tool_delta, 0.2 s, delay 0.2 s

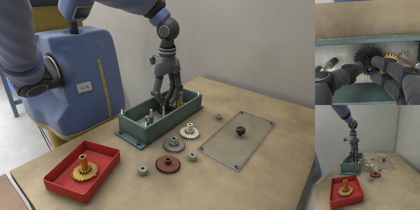R 36 390 751, 0 100 -1, 75 0 66, 12, tips 0 -18 176, 15 17 178, -15 15 177. Base. Camera 1283, 0 48 88, 100 0 0

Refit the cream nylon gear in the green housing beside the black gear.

R483497462500501498505t500498500i500503500m500504501 B500500500
